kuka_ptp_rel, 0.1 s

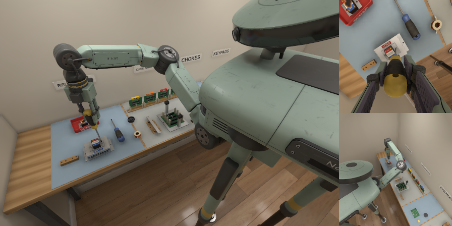R joints 15 117 -79 92 -63 99 129, 629 292 207, 1 0 -100, -74 -68 0, 30. Torso joints 593. Base. Camera 66 419 637, 53 -56 -64, -71 -70 3

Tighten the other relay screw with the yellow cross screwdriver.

PTP_REL {A1 -0.27, A2 -1.29, A3 1.36, A4 0.08, A5 -1.02, A6 1.27, A7 -11.02}
GRIP(0.0)
